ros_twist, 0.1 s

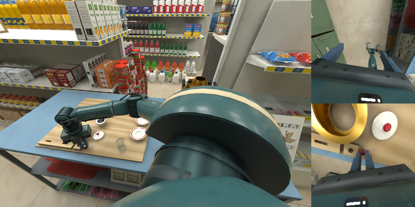R 557 -218 838, 2 1 -100, -66 -75 -2, 13. L 451 371 1133, 0 0 -100, 0 -100 0, 110. Base. Head -63 38. Camera 67 -75 1384, 36 -70 -61, -89 -46 0

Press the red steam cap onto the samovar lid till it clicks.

right_twist: {linear: {x: 0.000, y: 0.000, z: 0.000}, angular: {x: 0.00, y: 0.00, z: 0.00}}
right_gripper: {position: 0.009}
left_twist: {linear: {x: 0.000, y: 0.000, z: 0.000}, angular: {x: 0.00, y: 0.00, z: 0.00}}
left_gripper: {position: 0.110}
cmd_vel: {linear: {x: 0.000, y: 0.000}, angular: {z: 0.00}}
head: {pan: 0.00, tilt: 0.00}
